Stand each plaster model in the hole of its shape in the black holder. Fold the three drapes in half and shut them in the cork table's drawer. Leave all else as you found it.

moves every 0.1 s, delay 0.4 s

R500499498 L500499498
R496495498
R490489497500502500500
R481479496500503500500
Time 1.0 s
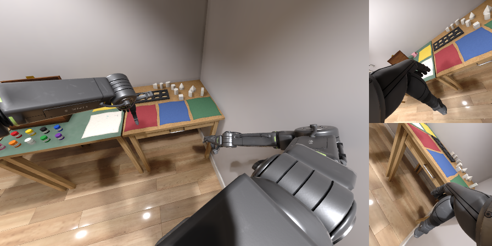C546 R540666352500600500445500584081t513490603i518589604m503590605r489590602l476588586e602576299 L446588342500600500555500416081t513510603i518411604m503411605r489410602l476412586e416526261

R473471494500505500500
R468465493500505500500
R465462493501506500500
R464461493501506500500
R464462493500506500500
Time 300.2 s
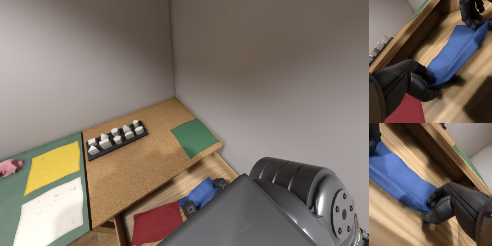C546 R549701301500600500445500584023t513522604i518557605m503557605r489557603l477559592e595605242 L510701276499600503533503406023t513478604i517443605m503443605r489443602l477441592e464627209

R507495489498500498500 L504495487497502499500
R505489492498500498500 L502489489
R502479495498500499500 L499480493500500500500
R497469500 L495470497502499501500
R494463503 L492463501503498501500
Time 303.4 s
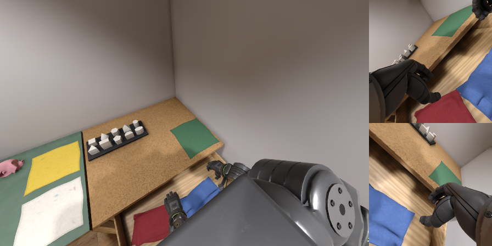C546 R538666313500600500445500584045t513511604i518568605m503568605r489568603l477569592e604596248 L489665277494599513538514409040t513487604i517434605m503434605r489434602l477431592e459626185

R467498550500500499500 L435495510498495499500
R466499549499500500500 L435497511497495499500
R466500549499500500500 L435497511497495499500
R466500548499500500500 L435498511497495499500e463494512
R467500548499500499500 L435497510497495498500
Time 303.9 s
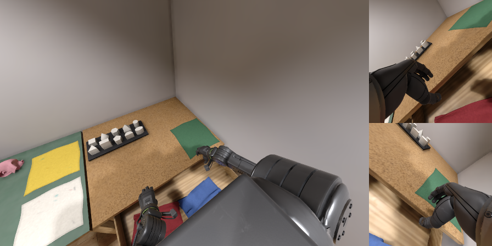C546 R525663334498600504445496583048t513509604i518570605m503570605r489570603l477572592e595606266 L462659281492598517544519412042t513488604i517433605m503433605r489433602l477431592e448626183

R467500549 L435497510496496498500
R468500547499500499500 L437497510497496498500
R472499540 L446497508497496499500
R478499530 L459497506
R487499518 L475498503499498500500
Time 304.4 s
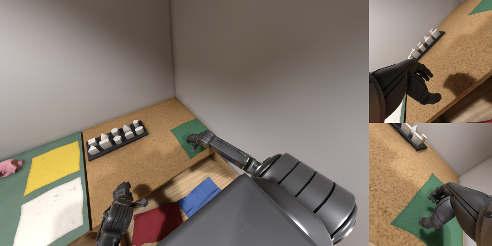C546 R511663355499600501445499583048t513509604i518570605m503570605r489570603l477572592e579613285 L435658286493599512550513414042t513488604i517433605m503433605r489433602l477431592e433624187

hold
hold
hold
hold
hold
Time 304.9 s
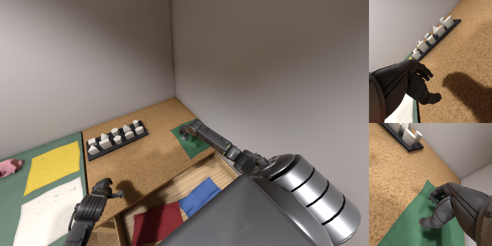C546 R501664371501600500444500583048t513509604i518570605m503570605r489570603l477572592e564613298 L415658289495600507554509416042t513488604i517433605m503433605r489433602l477431592e423620191

hold
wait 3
R500505498
R500512498500501500500
R500520497
R500524497500501501500
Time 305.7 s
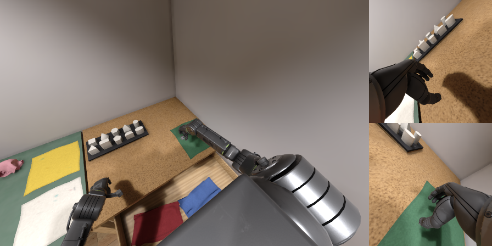C546 R500664372500600500445500583048t513509604i518570605m503570605r489570603l477572592e564613298 L413658290495600507555509417042t513488604i517433605m503433605r489433602l477431592e422620191

R501521498
R501516498
R500510499
R500506499
hold
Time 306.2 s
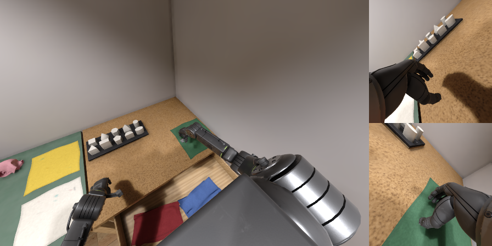C546 R499670372500600500445500584048t513509604i518570605m503570605r489570603l477572592e562614297 L413658290495600507555509417042t513488604i517433605m503433605r489433602l477431592e422620191

R500501499
hold
hold
R496501496t500504500i500497500m500498500r500497500l500498500
R490501492t500510500i500492500m500492500r500491500l500492500
R482501487t500506501i500494501m500494501r500494500l500494500
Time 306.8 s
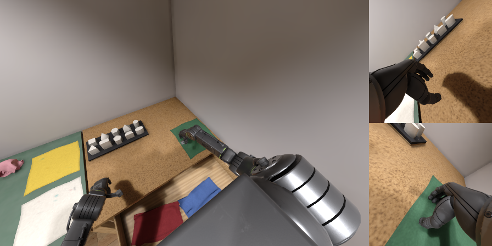C546 R499674372499600500445499584048t513509604i518570605m503569605r489570603l477572592e561615297 L413658290495600507555509417042t513488604i517433605m503433605r489433602l477431592e422620191

R477501483t502515498i500493499m500497500r500496499l500496500
R473501480t504529492i500486497m500494498r500496499l500496500
R471502480t505537485i500480494m501490497r500495500l500495500
R471501480i500483495m501489498r500494500l500494500
R471499480t501512495m500492499r500494500l500493500
R472499480t501504499i499492498m500497500r500494500l500494500
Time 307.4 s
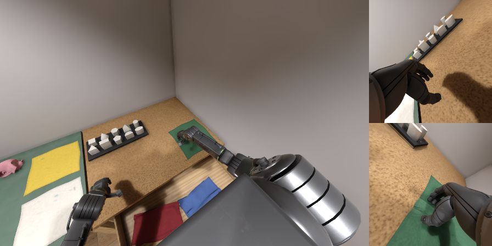C546 R496674370500600500446499584036t511515604i517563606m503563605r489563603l477565592e558617295 L413658290495600507555509417042t513488604i517433605m503433605r489433602l477431592e422620191

R472500480t500498502i499494500m500499501r500495500l500494500
R472500480t500495503i499496500m500500501r500496500
R472500480t500493504i500497500m500500501r500497500l500497500
R472501480t500493504i500499500r500497500l500497500
R472501481t500494503
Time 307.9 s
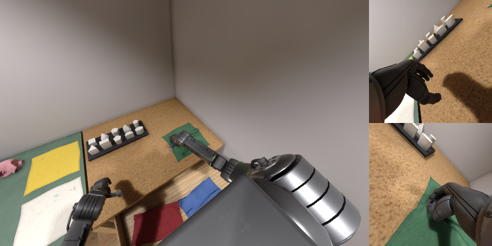C546 R484675361500600500446500584000t514543597i518552603m504552603r489555602l477557592e551620291 L413658290495600507555509417042t513488604i517433605m503433605r489433602l477431592e422620191

R472501480t500495502i500502501m500501501r500498500
R472501480l500499500e484500499
R472501480t500497501e486498504
R472501480t500497501e488497507
R472501481e486496507
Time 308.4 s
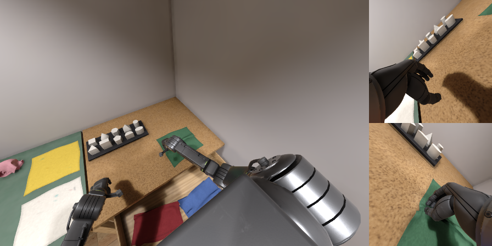C546 R471674353500600500446499584004t513534602i517549604m504552604r489549602l477550592e543622288 L413658290495600507555509417042t513488604i517433605m503433605r489433602l477431592e422620191

R472502480r500499500e485496508
R472502480t501498501e484495507
R473502480i501501501e482497503
R472502480l500499500
R472502480
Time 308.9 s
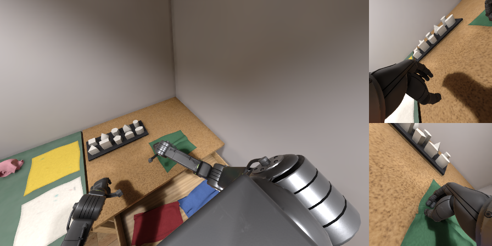C546 R460674346500600501446499584008t511531603i517550604m504552605r489548602l477549592e537622288 L413658290495600507555509417042t513488604i517433605m503433605r489433602l477431592e422620192

R472502480m500499500
R473502481r500499500
R477502483i500501500l500499500
R482502486
R489502491
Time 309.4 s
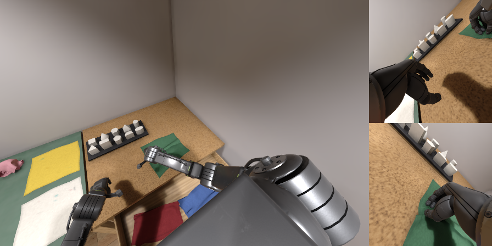C546 R448674338500600501446499584009t510530604i518550605m504553605r489547602l477549592e529620289 L413658290495600507555509417042t513488604i517433605m503433605r489433602l477431592e422620192

hold
hold
hold
hold
R502495500t503497501i500502501m500502501r500502500l499502500 L502501506499500499500
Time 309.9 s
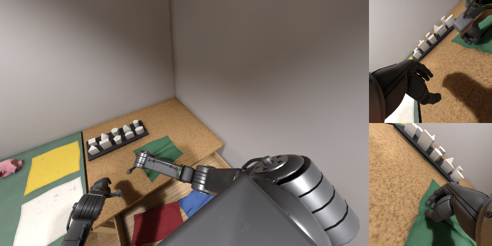C546 R438674331500600501445499584009t510530604i518550605m504552605r489546602l477548592e521619286 L413658290495600507555509417042t513488604i517433605m503433605r489433602l477431592e422620192

R504487502t503489501i500510501m500509501r500512501l498511502 L505502514
R511478509t502481501i500518501m500517501r500522501l499519501 L510503524499500498500
R520474516t500480500i500518500m500517500r501518500l500521500 L514504531498500499500
R529476522499500500500 L519504534498500499500
R533481525m500505499r500508499l501508498e529496521 L522503535
R536488526e531494522 L524502534499500499500
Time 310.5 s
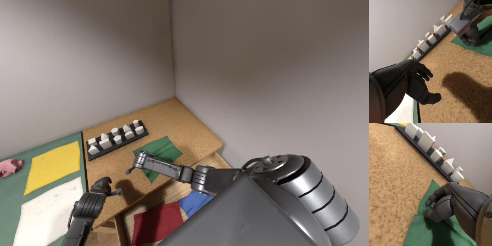C546 R437672331500600500445500584016t512526605i518554606m504555606r489550602l476551593e522620286 L414658292496600506555508417042t513488604i517433605m503433605r489433602l477431592e423621194

R537492527 L525502533499500499500
R538496527r500501500l500501499 L525502532499500499500
R539498527l500501500 L526502532499500499500
R539499526 L526501532499500499500
R539499526 L526501532e514493536
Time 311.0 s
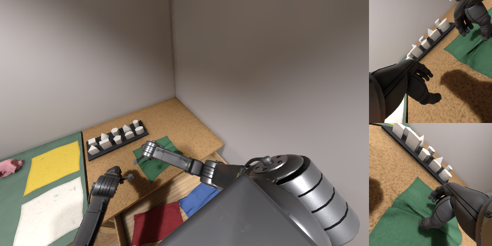C546 R448664339500600500445500584053t512507605i518571606m504572605r489571602l477572593e532619292 L421660305497600504555505417042t513488604i517433605m503433605r489433602l477431592e428623208

R539499526l500502499 L525501532499500499500
R538499526l500502499 L524501531
R532499522 L521501526499500499500
R525500516l499501500 L517501520e507491524
R515500509l499501500 L510500511
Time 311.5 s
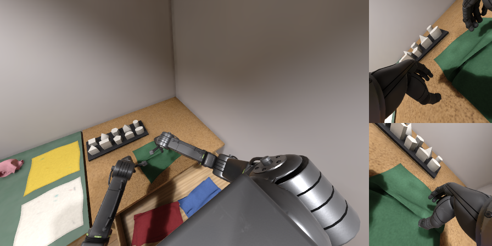C546 R464663351499600499445500584053t512506605i518572606m504572605r489572602l477572593e545617297 L432661319499600501555502417042t513488604i517433605m503433605r489433602l477431592e436622224

hold
Rl500502499
Rl500502499
hold
R500499499l500501500
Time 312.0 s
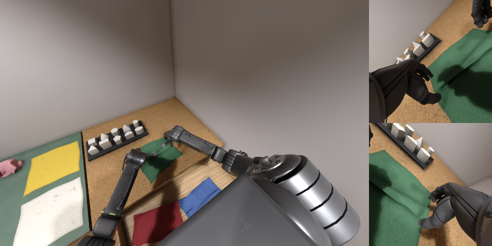C546 R477663359499600499445500584053t512506605i518572606m504572605r489572602l477571593e553614300 L440662330500600500555500417042t513488604i517433605m503433605r489433602l477431592e440618235

hold
hold
Rl499502499
Rl499502499
hold
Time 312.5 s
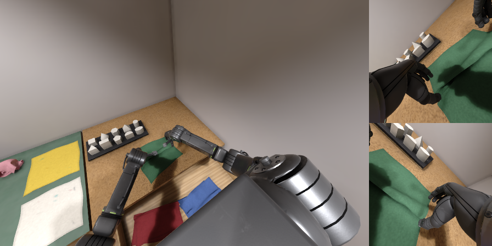C546 R477663360500600499445500584053t512506605i518572606m504572605r489572602l478571593e554614300 L440662330500600500555500417042t513488604i517433605m503433605r489433602l477431592e440618235

Rl500501500
hold
R501500498t501504500i500496500m500495500r500495500l499500499
R503502495t501510500i500491500m500489500r500489500l499494499
R507504491t500511500i500489500m500488500r500488500l499492499
R511507487501499500500t500510500i500495500m500495500r500495500l500492499
R514509485t500504500i500495500m500497500r500496500l500496500 L500499499
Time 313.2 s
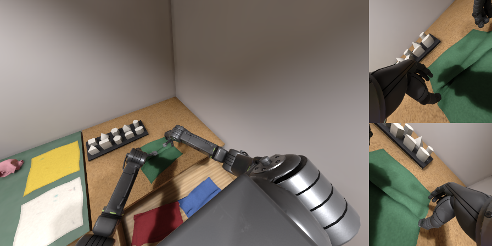C546 R477663360500600499445500584053t512506605i518571606m504572605r489572602l478572593e554614300 L440662330500600500555500417042t513488604i517433605m503433605r489433602l477431592e440618235

R515511483t500500499i500498500m500499500r500498500l500498500
R515511483t500506499i500494499m500497500
R515511483t500501500i500499500m500499500
R513511485501500500500t500504500i500498500m500499500
R511511487t500499500i500502500
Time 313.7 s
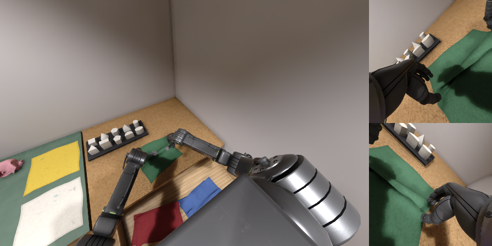C546 R481666356500600500445500583030t513518605i518560606m504560605r489560602l477562592e558615297 L440662330500600500555500417042t513488604i517433605m503433605r489433602l477431592e440618235

R507511490t500499500i500501500
R504510494
R502509497
R501506498
R500504498
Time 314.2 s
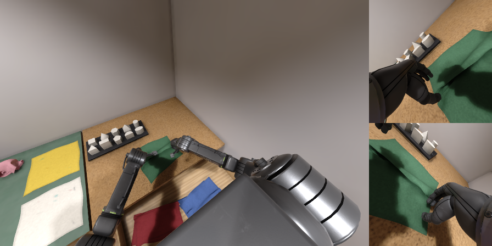C546 R486670350500600501445499583024t513521604i518558605m504559605r489559602l477561592e564616292 L440662331500600500555500417042t513488604i517433605m503433605r489433602l477431592e440618236

hold
hold
hold
R501501496
R503501492
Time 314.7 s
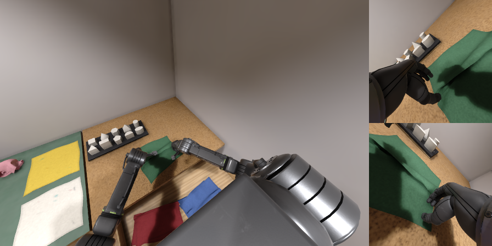C546 R488674349500600501445499583026t513520604i518559606m504558605r489559602l477561592e565617291 L440662331500600500555500417042t513488604i517433605m503433605r489433602l477431592e440618236

R505501487e507499496
R506501483t501498501e510499494
R507501480i500498499
R507501479
R507501479t500496501
R507501480t500495501
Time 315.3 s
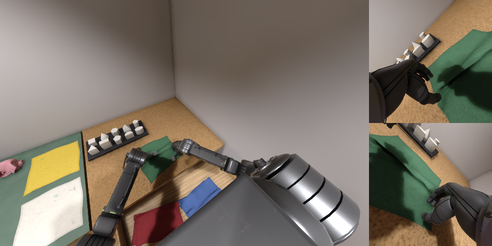C546 R488674347499600501445499583026t512521604i518560606m504558605r489559602l477561592e566617290 L440662331500600500555500417042t513488604i517433605m503433605r489433602l477431592e440618236

R507501480t500494501i500501501
R508501480t500494501
R507501482t500494500
R505501486t500493500
R503501491
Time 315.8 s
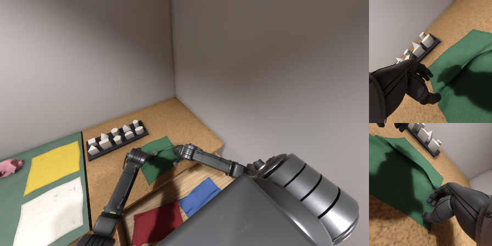C546 R491674340499600501445499583023t513523604i517558605m504558605r489559602l477561592e571617286 L440662331500600500555500417042t513488604i517433605m503433605r489433602l477431592e440618236

hold
Rt501496501
Rt501497501i500499499
hold
Rt501498501
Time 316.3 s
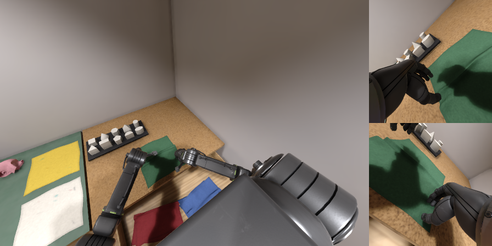C546 R493674334500600501445499583028t512519604i517559606m504558605r489559602l477561592e574617282 L440662331500600500555500417042t513488604i517433605m503433605r489433602l477431592e440618236

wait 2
R500496498t501491500i500507501m500506500r500506500l500506500 L500501498t500499500i500502500m500501500r500501500l500502500
R499491500499500499500t501487499i500509500m500509500r500509500l500509500 L500503497
R496485505t500488499i500508500l500506500 L500505496500501500500
R492482510t499498499l500503500 L500506495
R488484517t499503500 L500507494
R486488521 L500508494
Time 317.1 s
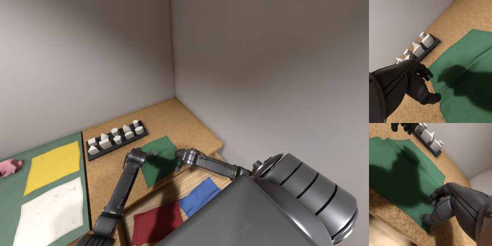C546 R494674333500600501445499583030t513517605i517560605m504560605r489561602l477563592e574617282 L440662331500600500555500417042t513488604i517433605m503434605r489433602l477431592e440618236

R485492524 L500509494
R484495525t500501500 L500509495
R484498525 L500509495
R484501525 L501509496
R485505523 L500509497
